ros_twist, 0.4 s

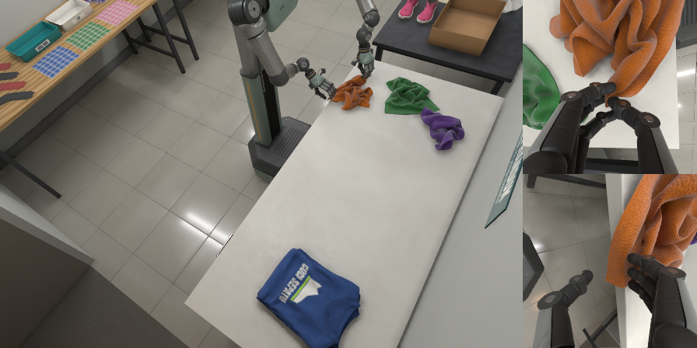R 316 65 795, 69 -1 -72, 72 -3 69, 51, tips 0 -35 145, 23 34 147, 0 34 147, -23 35 147. L 464 217 883, 19 -8 -98, -91 37 -20, 1, tips 0 5 144, 23 0 143, 0 -14 149, -23 8 141. Base. Camera 939 -1230 2266, -39 38 -84, 83 54 -14

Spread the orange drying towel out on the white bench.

right_twist: {linear: {x: 0.012, y: 0.000, z: 0.013}, angular: {x: 0.00, y: 0.00, z: 0.00}}
right_gripper: {position: 0.036}
right_thumb: {thumb_x: 0.000, thumb_y: 0.011, thumb_z: 0.000}
right_index: {index_x: 0.000, index_y: -0.013, index_z: 0.000}
right_middle: {middle_x: 0.000, middle_y: -0.013, middle_z: 0.000}
right_ring: {ring_x: 0.000, ring_y: -0.010, ring_z: 0.002}
left_twist: {linear: {x: 0.000, y: 0.000, z: 0.000}, angular: {x: 0.00, y: 0.00, z: 0.00}}
left_gripper: {position: 0.000}
left_thumb: {thumb_x: 0.000, thumb_y: 0.000, thumb_z: 0.000}
left_index: {index_x: 0.000, index_y: 0.000, index_z: 0.000}
left_middle: {middle_x: 0.000, middle_y: 0.000, middle_z: 0.000}
left_ring: {ring_x: 0.000, ring_y: 0.000, ring_z: 0.000}
cmd_vel: {linear: {x: 0.000, y: 0.000}, angular: {z: 0.000}}
